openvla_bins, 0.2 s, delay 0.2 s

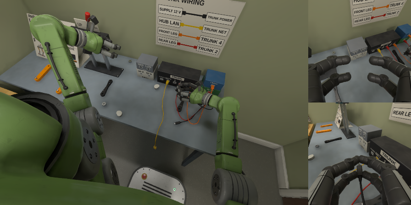R 139 -73 730, -67 -35 65, 70 -60 39, 0, tips 18 -5 145, 18 5 145, -18 11 146, -18 -11 146. L -186 -252 619, 53 -13 84, 73 58 -37, 32, tips 18 24 130, 18 -24 131, -18 -24 131, -18 23 131. Base. Camera 1491, 0 -54 -84

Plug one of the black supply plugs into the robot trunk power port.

128 128 128 128 128 128 1 128 128 128 128 128 128 128 128 128 128 128 128 128 128 128 128 128 128 64 128 128 128 128 128 128 128 128 128 128 128 128 127 134 128
